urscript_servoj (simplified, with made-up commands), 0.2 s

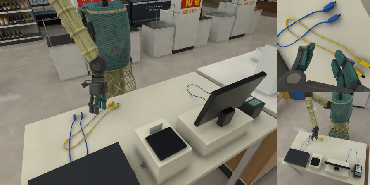R joints 144 15 12 123 104 32 24, 659 -258 879, 21 -22 -95, -67 67 -30, 58. Torso joints 573. Base. Camera 1350 -311 1444, -75 32 -58, 41 91 -3
servoj([2.5101, 0.2561, 0.2008, 2.1477, 1.8160, 0.5617, 0.4144])
rq_move(123)
set_torso([0.573])
set_base([0.000, 0.000, 0.0000])

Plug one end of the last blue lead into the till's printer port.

servoj([2.5026, 0.3607, 0.1886, 2.1018, 2.0104, 0.6513, 0.4272])
set_base([0.000, 0.000, 0.0002])
